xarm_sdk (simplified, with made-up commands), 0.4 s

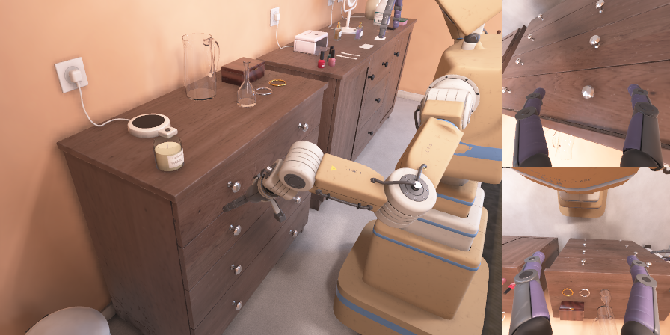R 279 54 795, 0 0 -100, 0 100 0, 126, tips 0 -74 146, 0 74 147. L 442 530 432, 61 -40 -69, 40 90 -17, 126, tips 0 75 146, 0 -74 147. Camera 28 1172 1020, 45 -70 -55, -84 -54 1
right.set_servo_cartesian([279.4, 54.2, 795.2, -179.7, 0.0, -179.9])
right.set_gripper_position(850)
right.move_thumb(0.0, -74.4, 146.1)
right.move_index(0.0, 73.6, 146.7)
left.set_servo_cartesian([442.1, 530.1, 431.8, -166.1, 45.0, 166.0])
left.set_gripper_position(850)
left.move_thumb(0.0, 74.6, 146.0)
left.move_index(0.0, -74.0, 146.6)

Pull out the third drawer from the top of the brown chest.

right.set_servo_cartesian([279.8, 54.3, 794.7, -179.7, -0.1, -179.9])
left.set_servo_cartesian([442.6, 521.8, 362.6, -143.7, 34.2, 201.3])
